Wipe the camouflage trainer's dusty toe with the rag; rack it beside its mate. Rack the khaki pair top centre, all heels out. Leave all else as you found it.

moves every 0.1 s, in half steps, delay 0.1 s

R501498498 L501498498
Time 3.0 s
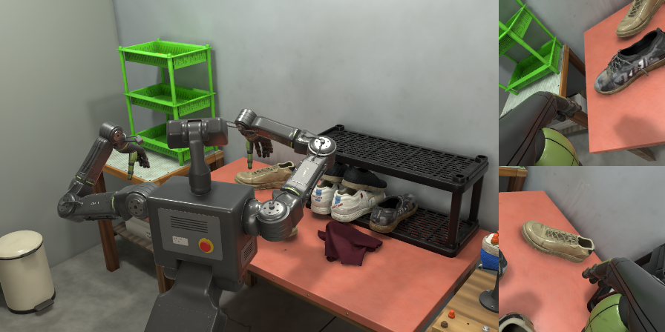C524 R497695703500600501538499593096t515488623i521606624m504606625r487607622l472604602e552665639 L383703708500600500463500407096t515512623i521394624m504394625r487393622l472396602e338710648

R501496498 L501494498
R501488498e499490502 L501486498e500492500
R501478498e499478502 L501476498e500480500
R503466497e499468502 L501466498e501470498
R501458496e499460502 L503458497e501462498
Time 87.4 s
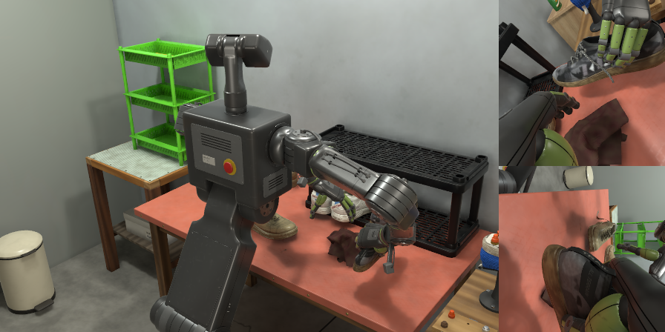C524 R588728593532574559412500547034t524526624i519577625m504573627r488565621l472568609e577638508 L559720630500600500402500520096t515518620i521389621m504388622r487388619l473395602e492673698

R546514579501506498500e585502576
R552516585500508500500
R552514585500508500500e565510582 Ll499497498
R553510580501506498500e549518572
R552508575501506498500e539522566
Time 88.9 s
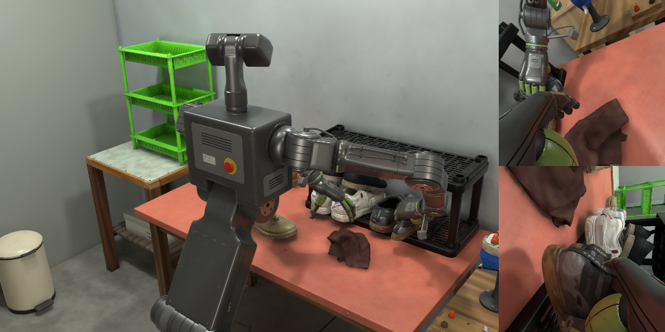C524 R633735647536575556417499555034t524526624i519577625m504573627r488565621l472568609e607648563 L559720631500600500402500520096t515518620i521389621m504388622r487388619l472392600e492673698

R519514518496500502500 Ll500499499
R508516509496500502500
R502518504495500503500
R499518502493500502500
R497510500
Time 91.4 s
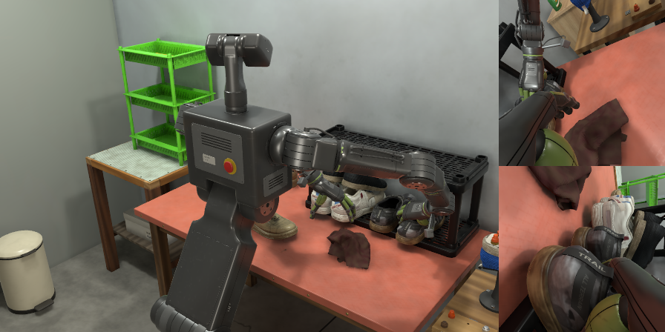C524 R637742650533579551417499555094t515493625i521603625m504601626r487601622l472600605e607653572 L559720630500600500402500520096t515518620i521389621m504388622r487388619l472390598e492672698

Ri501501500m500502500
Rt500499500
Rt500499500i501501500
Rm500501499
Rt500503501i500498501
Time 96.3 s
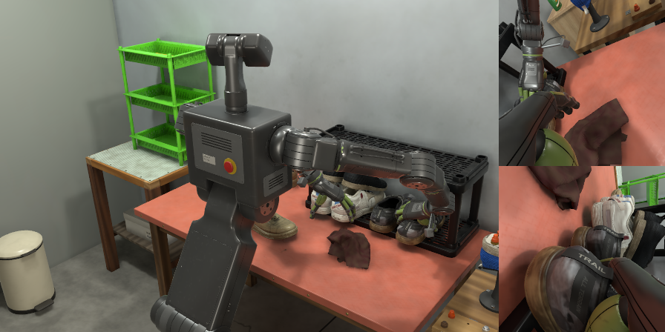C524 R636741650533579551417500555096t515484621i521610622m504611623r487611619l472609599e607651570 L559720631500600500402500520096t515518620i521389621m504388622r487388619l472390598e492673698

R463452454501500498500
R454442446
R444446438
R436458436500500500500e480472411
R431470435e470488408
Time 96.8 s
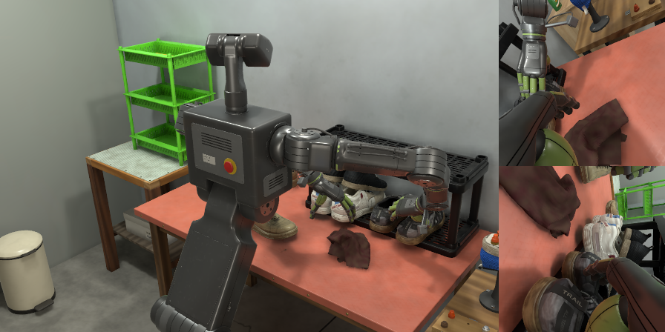C524 R624729635534579551417500555096t515484621i521610622m504611623r487611619l472609599e605640548 L559720630500600500402500520096t515518620i521389621m504388622r487388619l472390598e492673698

R431472435t500498499i500502499m500501499r500501499l500501499e465494411
R439462445e461490418
R452450458
R472446477
R488452493
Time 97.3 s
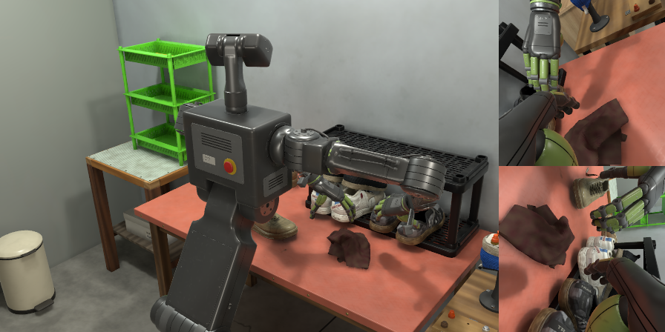C524 R611718622535579551417501555096t515482620i521612621m504612622r487612618l472607600e596637528 L559720630500600500402500520096t515518620i521389621m504388622r487388619l472390598e492672698

R497470500
R499488502
hold
hold
B500501500
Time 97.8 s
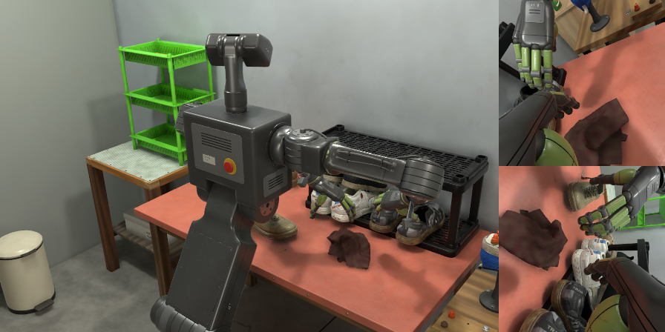C524 R611715622534579551417500555096t515482620i521612621m504612622r487612618l472607600e594637526 L559720631500600500402500520096t515518620i521389621m504388622r487388619l472390598e492672698

B500508500
B500520500
B501534500
R489492507 B501547500
B501556501
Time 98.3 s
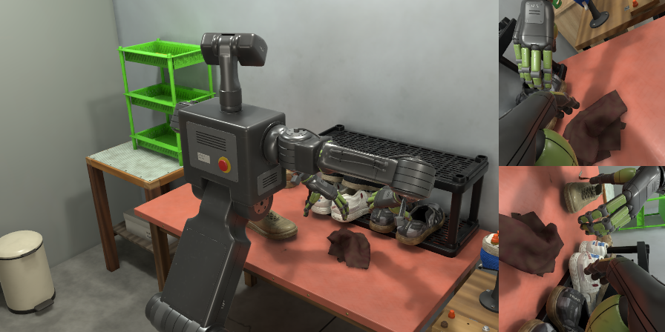C524 R602715630534579551417500555096t515482620i521612621m504612622r487612618l472607600e585637535 L550720639500600501402499520096t515518620i521389621m504388622r487388619l472390598e481672708

B501561501
B501561500
B501557500
B501550500
B501539500
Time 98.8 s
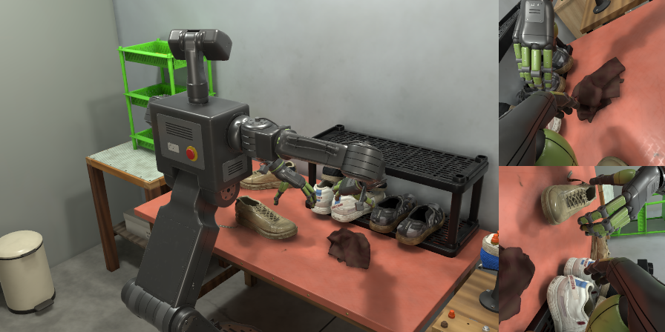C524 R578715652534579551416501555096t515482620i521612621m504612622r487612618l472608600e562637556 L526720661500600500402500520096t515518620i521389621m504388622r487388619l472390598e459672728

B501526500
B500512500
hold
hold
Rl499503498
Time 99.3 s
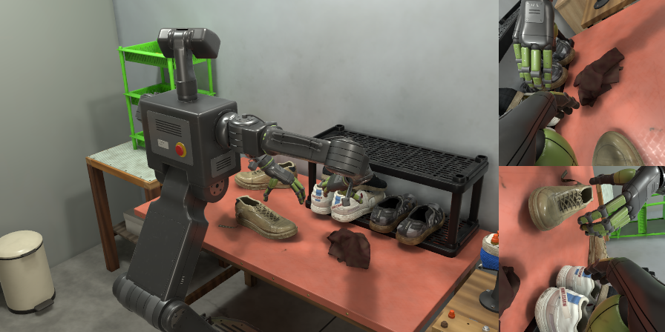C524 R573715656534579551417500555096t515482620i521612621m504612622r487612618l472608600e557637560 L522720665500600500402500520096t515518620i521389621m504388622r487388619l472390598e454673732

hold
Rl500502499
hold
Rl500499500
hold
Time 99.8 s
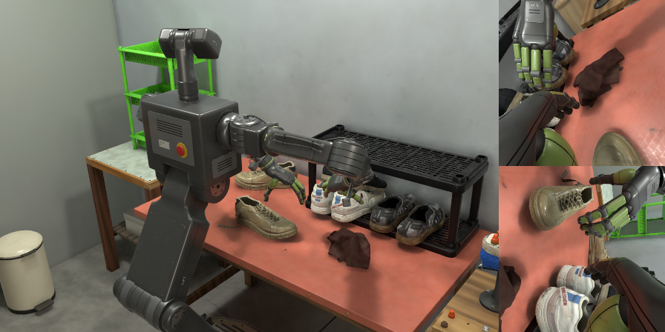C524 R573715657534579551417500555096t515482620i521612621m504612622r487612618l472610598e557637560 L521720665500600500402500520096t515518620i521389621m504388622r487388619l472390598e454672733

hold
R483498504496492502500 L496490517500490500500
R466496513493484502500 L494482542500480500500
R451496522489474504500 L493476562500472500500
R444496524486468504500 L493472572500466500500
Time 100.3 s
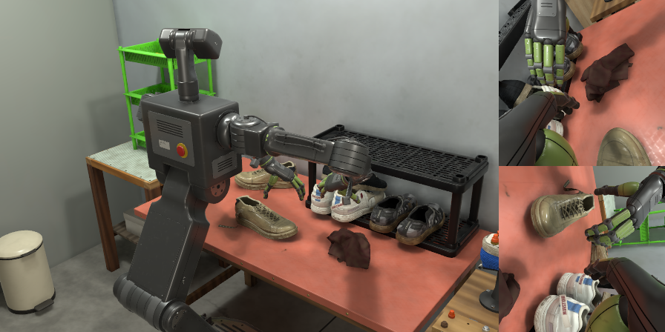C524 R567715659527582551411501546096t515482620i521612621m504612622r487612618l472609598e559636564 L521717672500600500400500508096t515518620i521389621m504388622r487388619l472390598e451672736

R440498526485466503500 L492472579500462500500
R438498524483466504500 L493472580500460500500
R436498525483466504500 L492472582500460500500e474484525
R437496526483468504500 L492474582501462498500
R437498526485468503500 L491476586501462498500
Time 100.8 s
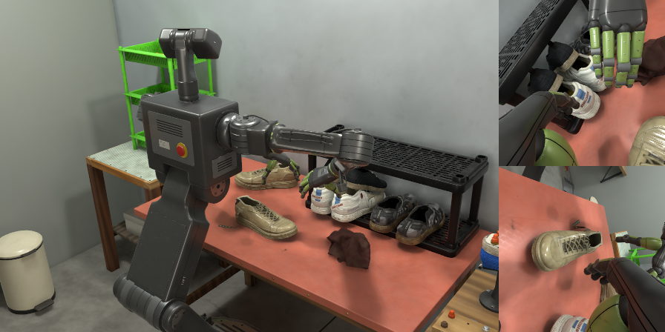C524 R551715665509590543401502516096t515482620i521612621m504612622r487612618l472609598e567635578 L519710694500600500404500472096t515518620i521389621m504388622r487388619l472390598e443669742

R437498526485466503500e526488579 L493480587500462500500
R436498525485466503500e522486586 L493482590500462500500e485488508
R437498526484466500500 L492486592500462500500e475486518
R437500526484466497500 L489492595500462500500
R434498526484466497500 L491492599500460500500
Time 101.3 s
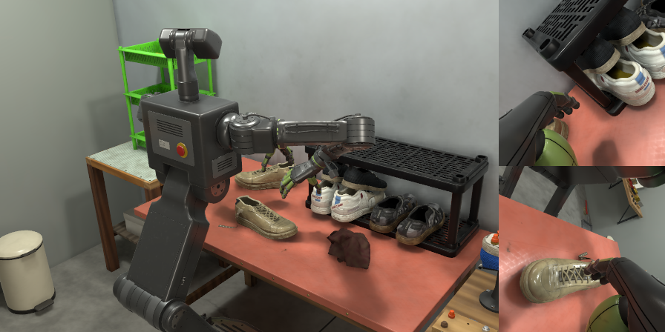C524 R534716672497595531401502484096t515482620i521612621m504612622r487612618l472609598e571632601 L517706718500600500420500440096t515518620i521389621m504388622r487388619l472390598e435666747

R434498526484466497500 L491500596502462501500
R434498526485466496500 L490504593503462500500
R434498526487468494500 L491510589501462498500
R436500527485468493500 L493512587501462498500
R436500525485466493500 L492514585500462500500e497496503
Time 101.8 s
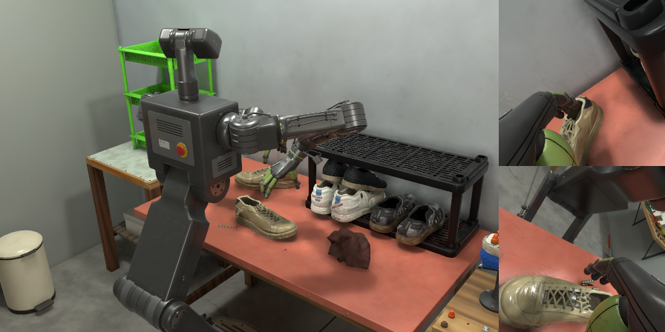C524 R517716678495599515411502454096t515482620i521612621m504612622r487612618l472609598e568630629 L515708744500600500446500416096t515518620i521389621m504388622r487388619l472390598e430666749

R434498526485466493500 L492516582500462500500e502496501
R436498525488468493500 L493518580500462500500e507500498
R440500523488468493500 L495518579501462498500
R449500518489474494500 L494520576503462500500
R460498514493480496500 L493520572503464500500
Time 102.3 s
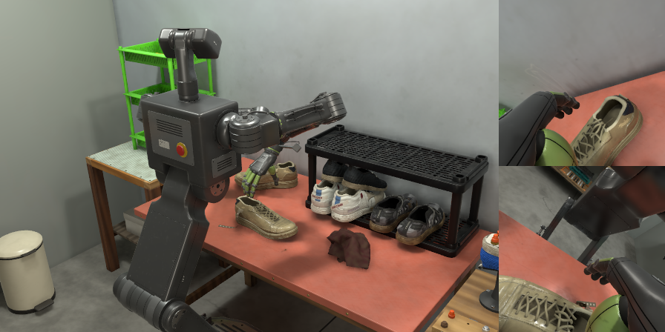C524 R501717684499600502428500430096t515482620i521612621m504612622r487612618l472609598e556631653 L513714766500600500479500402096t515518620i521389621m504388622r487388619l472390598e431666749

R479498506497490497500e481514526 L496518559500470500500
Re495508506 L497512541500476500500
L498504522
R501500496500500500500 L499500504503496500500
hold
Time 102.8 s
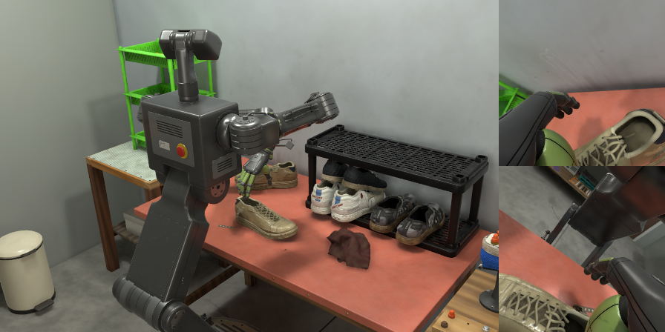C524 R499717685500600500431500427096t515482620i521612621m504612622r487612618l472609598e554632657 L512717776500600500496500400096t515518620i521389621m504388622r487388619l472390598e434667748

L500498497
hold
hold
L501498496
R501500496
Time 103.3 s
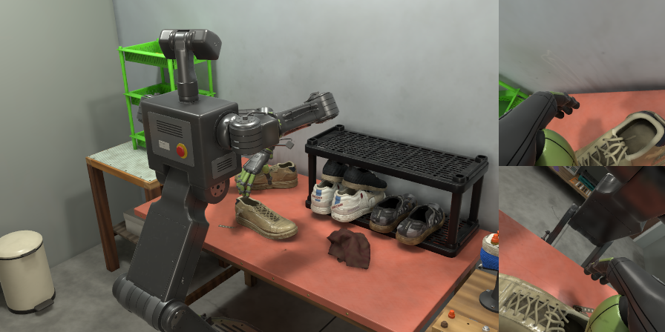C524 R498717685500600500432500427096t515482620i521612621m504612622r487612618l472609598e554632657 L512717776500600500496500400096t515518620i521389621m504388622r487388619l472390598e435667747

L501498496
hold
hold
hold
R498524499 L498524499e505502494
R498552499e496552502 L500552497
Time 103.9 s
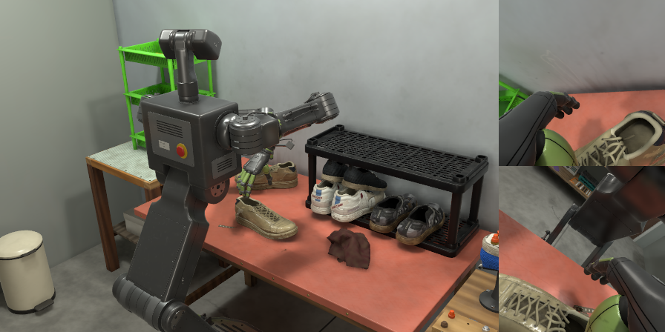C524 R499717685500600500431500427096t515482620i521612621m504612622r487612618l472609598e554633657 L513717776500600500496500400096t515518620i521389621m504388622r487388619l472390598e435667747

R500580497e497582497 L500580497e509530479
R501596498e494596492 L500594497e512544476
R498590496500502500500e488584495 L497592495e511542478
R498568499t500504502i500494503m500496502r500496503l500495504 L500566497500498500500t500496503i500504503m500505503r500505503l500505504
R498554499t500504503m500496503 L500552497
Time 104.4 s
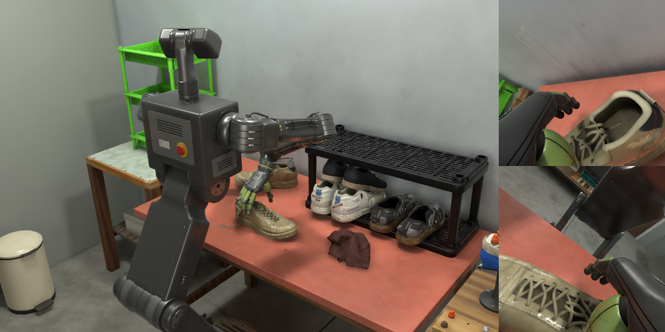C524 R499739685500600499431499428096t515482620i521611621m504612622r487612619l472609598e551654656 L512739776500600500497500400096t515518620i521389621m504388622r487388619l472390598e437675741

R500540497i500494503m500496503r500495502l500495504 L500538497t500495503i500506503m500506502r500506502
R500520497t500504502i500496502m500495502r500494501 L500520497t500493502i500507502m500506500r500506501l500504502
Rt500506502i500496501m500494500r500495500l501497502 Lt500494502i500506502m500505500r500505500l500503502
Rm500495500r500494500l501497502 Lt500497501i500498499m500506500r500505500
Rt500504501i500494500m500495500r500495500l500497502 L498496499i500496499m500506501r500504500
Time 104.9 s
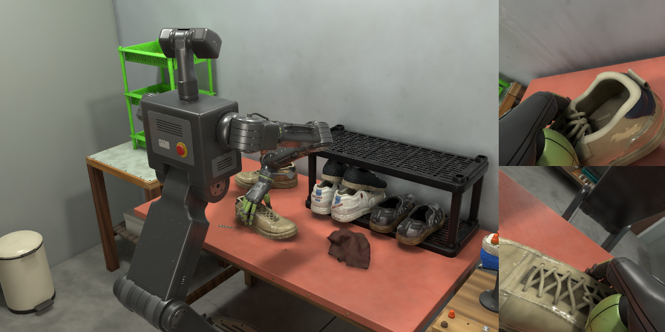C524 R499746685500600499431500428096t515489623i521602625m504603625r487603621l472602603e549657657 L512747775499600500498500400096t515509624i521397625m504398625r487398622l472397603e439677739

Rt500498499i500494500m500494500r500494500l500496502 Lt500494500m500506500r500501500l500503501
Ri500495500m500495500r500494500l500499500 Li500499499m500505500r500499500l500503502
Ri500494500m500495500r500494500l500501499 Lt500495500m500499500l500499500
Rt500499500i500494500m500495500r500494500l500505497 Lt500495500m500499500l500497499
Ri500494500m500495500r500494500l500508496 Lt500494500i500497499l500501501
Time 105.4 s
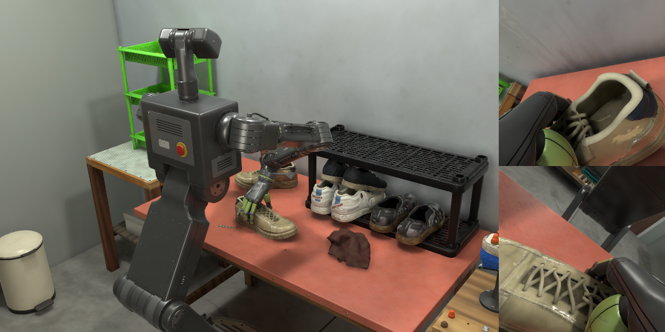C524 R499746685500600499431500428092t515488623i521594625m504595625r487593621l472600604e549657656 L512747775499600500497500400088t515502624i521396625m504402625r487398622l472399604e439677739

Ri500500501m500495500r500494500 Lt500495500l500504502
Rt500499500i500502500m500495500r500499500 Lt500495501i500503501m500502500r500501500l500505503
Rm500495500 Lt500483500i500511503m500505500r500502500
Rm500495500 Lt501471498i499517504m500509500r500504501
Rt500507502i500497500m500499500r500499500l500498501 Lt501467497i499514503m500510500r500505501
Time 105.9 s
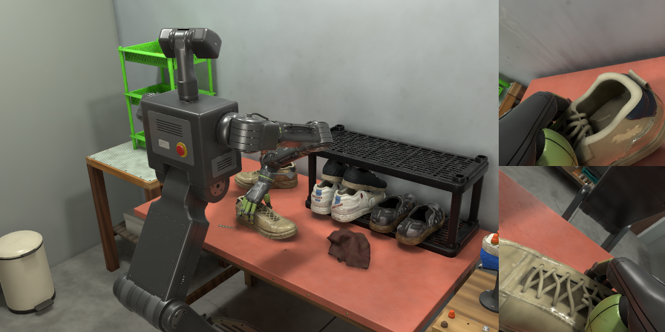C524 R499746685500600500431500428090t515486622i521593625m504588625r487590621l472607601e549657656 L512747775499600500497500400080t515496625i521400626m504403625r487399622l472403606e439677739

Rt500520505i500490501m500496500r500497500l500497502 Lt501467496i500513502m500513500
Rt500532505i499485501m500493499r500496500l500498501 Lt501467495i500513501m500513499
Rt500531503i499485500m500490498r500494500 Li500513501m500513499r500504500l500499500
Ri500483500m500488498l500498501 Li500509500
Rt500523502r501493500l500497502 Lt500473496i500508501m501513500r500505500l500501500
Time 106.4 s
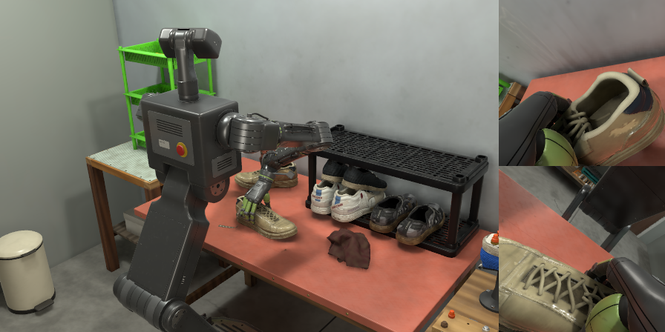C524 R499746685500600500431500428074t516500626i521590626m504588625r487589621l473602604e549657657 L512747775499600500498500400067t516489625i521408627m504406625r487403622l472403606e439677739

Rr501493500l500497502 Lr501505500l500502501
Rt500524501i499481498m500486498r501493500 Lt500469493i500515499m501520499r501506500l500502501
Lt499470493l500503501
Rt499524500m500487498r500494500l500498501 Lt499470493r500506500l500502501
Rt499523500r500494499l499498501
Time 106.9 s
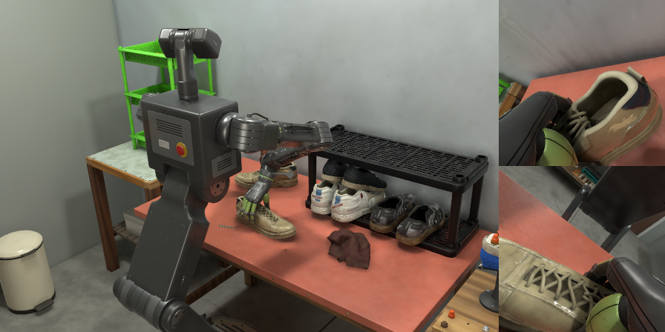C524 R498746685500600500431500428065t516503627i520584626m504582625r488583622l473597606e549657657 L512747775499600500498500400060t517486625i521412626m504410625r488407622l473408608e439677739

Rt499523499i500483498m501488498r500494499 Li500510500m500515498r500505500l500504501
Lr500505500l500501500
Rt499523498i500484498m500489498r500494500l500498501 Lr500505500l500503501
hold
Rt500524497i500485498m500489498r501494500 Lt499473493r500505500l500503501
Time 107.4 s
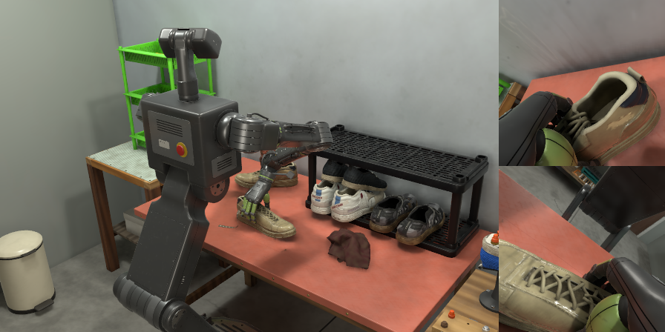C524 R499746685500600500431500428058t515505626i521579625m504578625r487578621l472594608e549657656 L512747775499600500498500400055t516482624i521414626m503412625r487410622l473411609e439677739

Rt500525497i500485498r501494499l500498501
Rt500526497i500485498m500490499
Lm501513499r501505500
Rt500527497r500496500l501498501
hold
Rr500496500l500498501
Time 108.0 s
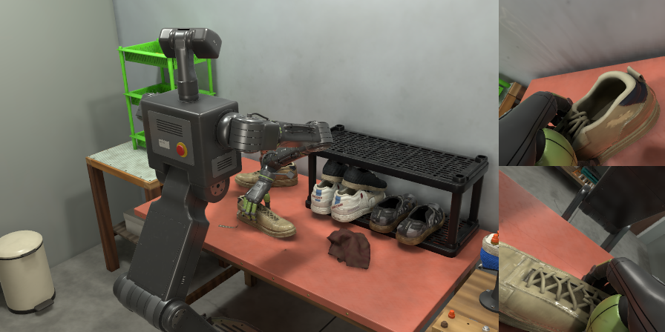C524 R499746685500600499431499428054t515506625i521576625m504575625r487575621l472591609e549657656 L512747775499600500498500400053t516481624i521415626m503413625r488411622l473413610e439677739

L498494499
Rr500495499
hold
hold
R500476497501500498500 L500470497501500498500
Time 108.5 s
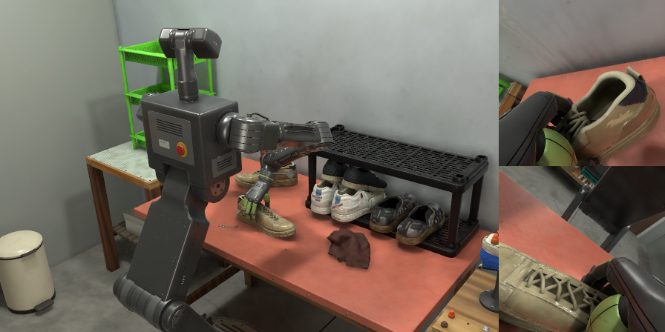C524 R499746685500600499431499428053t515507625i521576625m504574625r487574621l472588609e549657656 L512746775499600500498500400052t516481624i521415626m504413625r488411622l473413610e439677739

R500446497 L500442497
R501414498503498500500t500530495i500483497m501487498 L498412499501502498500t499472492i499513498m501517497r500505500
R507394495501496498500 L498396496500506500500e484460531
R522390492501490498500 L500396497500518500500e480454533
R540396489500482500500 L500410497502530501500e476460529
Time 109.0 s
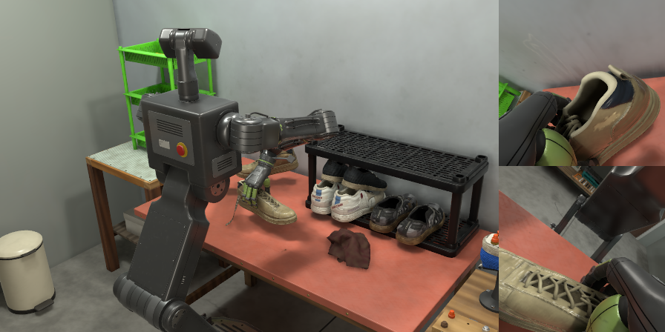C524 R501725684501600501434501425051t515508625i521574626m504573626r487574621l472588609e555643654 L513726775501600500491500400051t515481624i521416625m504414626r488413622l473413610e434669746

R557402488500474500500 L498430499500534503500e474464525
R564408485498472499500 L500442497500536503500
R566412487498470499500 L500446497502538501500
R567412485498470499500 L501448496502538501500
R567412485498470499500 L500448497502538501500
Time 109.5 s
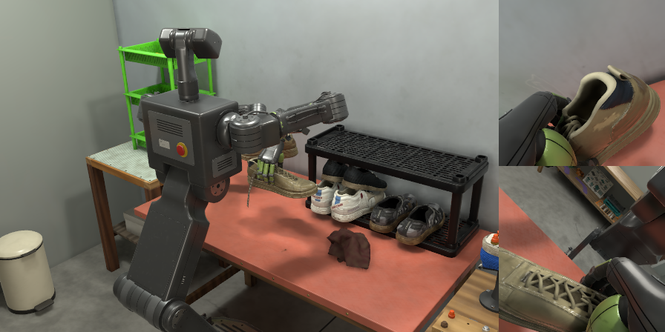C524 R518701681500600501455501411050t515508625i521574626m504572626r487573621l472588609e561627646 L513710775499600501459501409050t515481624i521416625m504414625r488413622l473413610e426662752

R570414485500470497500 L500446497502538501500
R574418483500470497500 L500446497502536501500
R577422483500470497500e503444468 L499448494500536503500
R581426484500468497500e492424472 L500448497502538501500
R584428484500468497500e487424471 L500448497502538501500
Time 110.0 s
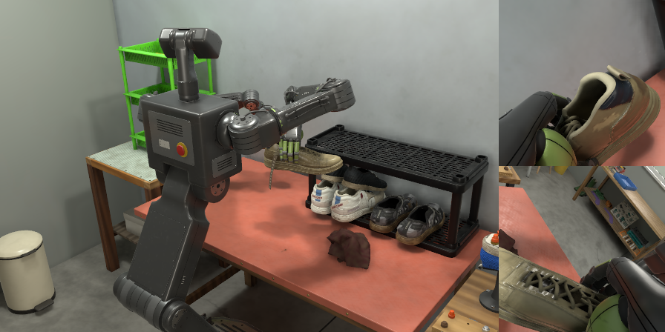C524 R538680678501600501482501402050t515508625i521574626m504572626r487573621l472588609e563612636 L513697775499600502430501429050t515481624i521417625m504414625r488413622l473413610e420655755

R588432482498468499500e487434469 L497448497502536501500
R589436480498468499500e491450467 L498446496502536501500
R592440480500468497500e490454468 L500448497502538501500
R596446481501468496500e496468468 L500448497503538500500
R599454481501464496500e501484467 L500448497503538500500
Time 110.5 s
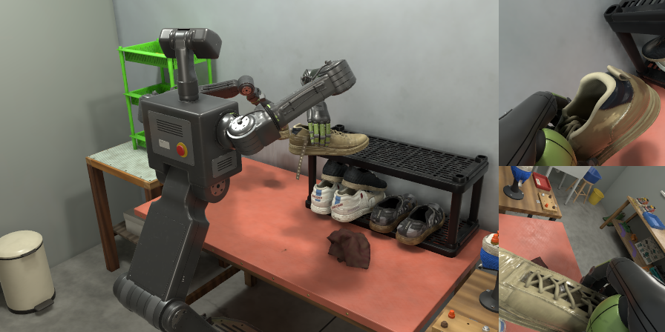C524 R562664673502600501512501401050t515508625i521574626m504572626r487573621l472588609e560599626 L513685774499600504410501457050t515481624i521417625m504414625r488413622l473413610e417648757

R599464481500462497500e507496467 L498448499502536501500
R599472481501462498500e508502468 L500448497502536501500
R599480481501462498500e509504471 L500446497503538500500
R598488479501462496500e509508471 L498448496504538501500t501472492i500511499r499505500
R593492481501462496500e509510474 L497446497504538501500
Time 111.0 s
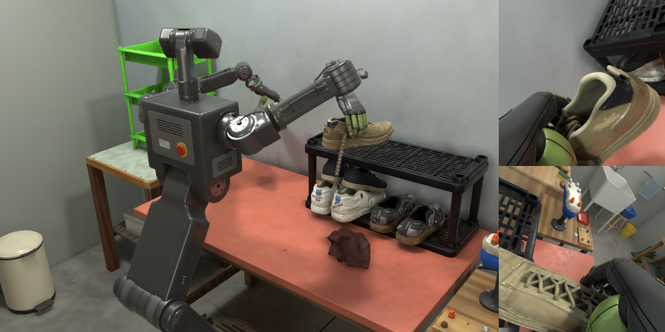C524 R589658668501600502545501411050t515508625i521574626m504572626r487573621l472588609e563599616 L514672774500600506400501491050t515481624i521417625m504414625r487413622l473413610e418643757

R591498482501462496500e513520472 L497448497502536501500
R589502483503460497500 L497450497500534500500
R587508483503462497500 L498458496503530500500
R582508485501464496500 L497468497503522500500
R567508488501468496500 L497480497500512500500
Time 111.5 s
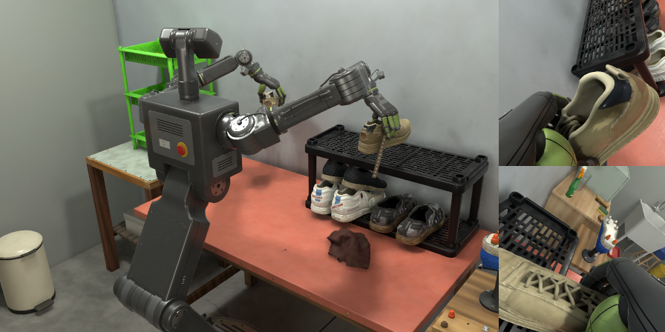C524 R613660664502600503572501431050t515508625i521574626m504572626r487573621l472588609e566603608 L514661774502600507402501520050t515481624i521417625m504415625r487413622l473413610e423638757

R549506491503476497500 L496492499500504500500
R527502496501488498500 L496496499
R506498499501496498500
hold
hold
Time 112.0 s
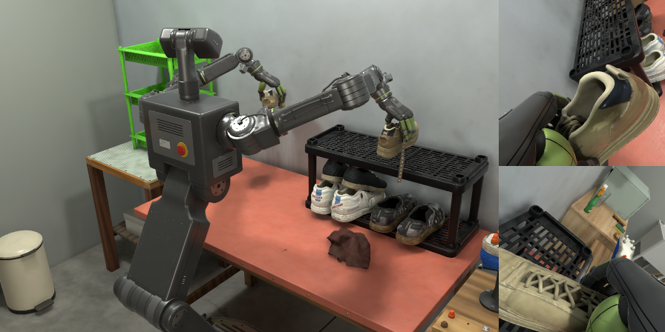C524 R620661663502600503580500440050t515508625i521574626m504572626r487573621l472588609e566605606 L514660774502600507402500521050t515481624i521417625m504415625r487413622l473413610e423638757

hold
hold
R496494499 L496496499
R494492501 L494498501
hold
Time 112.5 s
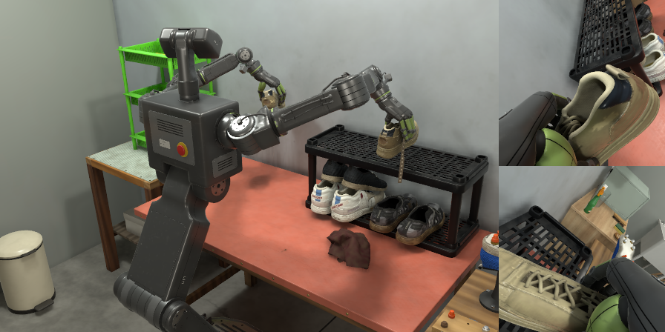C524 R620661663502600504580500440050t515508625i521574626m504572626r487573621l472588609e566605606 L514661774502600507402500521050t515481624i521417625m504415625r487413622l473413610e423638757

hold
hold
hold
Rt500529495r501497500
hold
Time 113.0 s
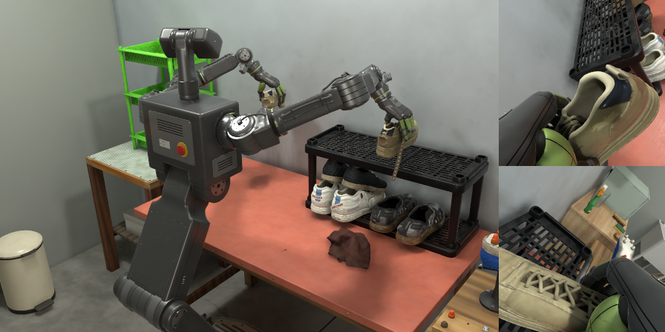C524 R619661663502600504580500440050t515508625i521574626m504572626r487573621l472588609e566605606 L514661774502600507402500521050t515481624i521417625m504415625r487413622l473413610e423638757

hold
hold
hold
Lt500472493r501504499
hold
